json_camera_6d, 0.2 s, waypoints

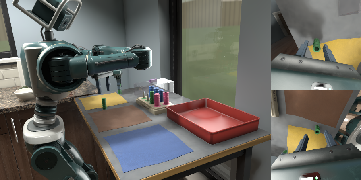R -167 0 1149, 7 96 26, -63 25 -74, 54. L -106 -24 1437, 7 96 28, -3 28 -96, 51. Base. Camera 406, -6 -96 -27
{"right": {"position": [-0.167, 0.000, 1.149], "rotation": [0.776, 0.113, -0.620, -0.627, 0.250, -0.738], "gripper": 0.054}, "left": {"position": [-0.106, -0.024, 1.437], "rotation": [0.997, -0.063, -0.051, -0.032, 0.278, -0.960], "gripper": 0.051}, "base": [0.000, 0.000, 0.000]}

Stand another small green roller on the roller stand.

{"right": {"position": [-0.171, 0.035, 1.160], "rotation": [0.773, 0.119, -0.623, -0.630, 0.248, -0.735], "gripper": 0.054}, "left": {"position": [-0.106, -0.024, 1.436], "rotation": [0.997, -0.063, -0.051, -0.032, 0.278, -0.960], "gripper": 0.051}, "base": [0.000, 0.000, 0.000]}
